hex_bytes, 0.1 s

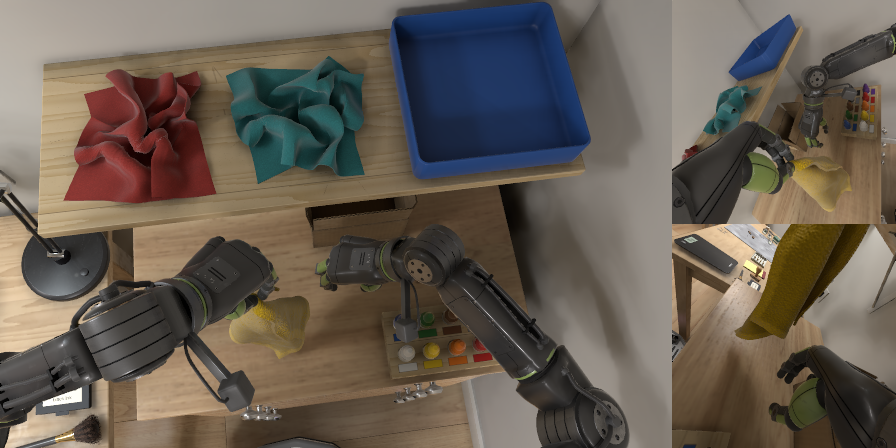R 34 945 215, 0 100 1, -98 0 18, 36, tips 15 21 124, 24 72 125, 7 72 125, -10 40 66, -21 39 59. L -96 707 145, 1 100 0, -61 1 -80, 0, tips 19 -44 122, 24 -58 125, 7 -53 124, -11 -43 56, -22 -42 51. Base. Camera 1044, 1 95 32, 100 -1 0

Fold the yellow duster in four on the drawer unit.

80480E7F37E9821839B2480D8337F38007E67F38007DC7F48007FF7E67FD8017F37EB80F7F3800800800FFF800800800800800800800800800800800800800800800800800800
